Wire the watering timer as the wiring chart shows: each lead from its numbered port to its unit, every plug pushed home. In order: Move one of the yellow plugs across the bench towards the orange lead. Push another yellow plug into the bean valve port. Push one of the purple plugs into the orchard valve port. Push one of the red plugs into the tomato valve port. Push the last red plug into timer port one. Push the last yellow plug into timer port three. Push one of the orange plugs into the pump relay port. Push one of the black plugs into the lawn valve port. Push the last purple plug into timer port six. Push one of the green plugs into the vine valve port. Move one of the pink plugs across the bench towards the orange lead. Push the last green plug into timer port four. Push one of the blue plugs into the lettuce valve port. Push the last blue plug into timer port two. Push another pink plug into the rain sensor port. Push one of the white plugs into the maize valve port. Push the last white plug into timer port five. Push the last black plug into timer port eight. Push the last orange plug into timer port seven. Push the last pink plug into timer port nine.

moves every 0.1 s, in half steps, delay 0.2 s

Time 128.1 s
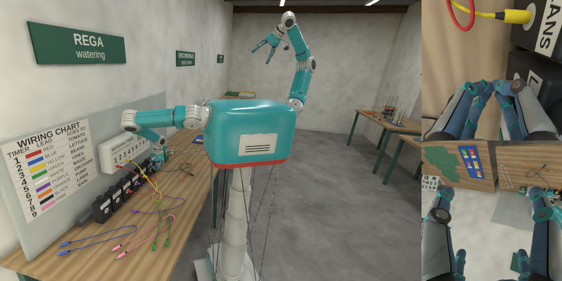C521 R576489587457577548415485449126t500427623i572500623m500572623r428500623e641503581 L416675557487599503416491446005t500509622i503500620m500490622r484500623e404577503

L493494503499502497500
L489494505499500494500
L484494506500500493500
L478494507501500496500
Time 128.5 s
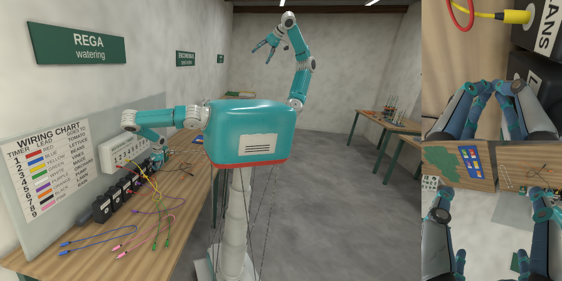C521 R576489587458577548415485449126t500427623i572500623m500572623r428500623e641503581 L416675557490600502416493447005t500509622i503500620m500490622r484500623e404576503

L476496508
hold
hold
L484496506
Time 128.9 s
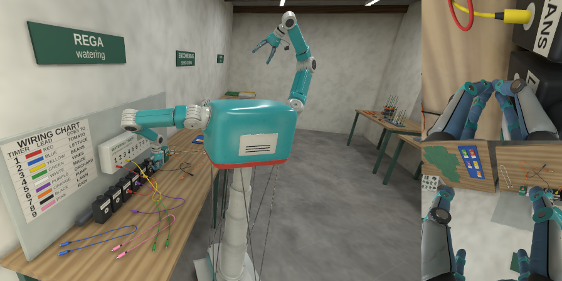C521 R576489587457577548415485449126t500427623i572500623m500572623r428500623e641503581 L416674557494600501416496447005t500509622i503500620m500490622r484500623e404576503

L491496503
L493498503
L495496504502502501500
hold
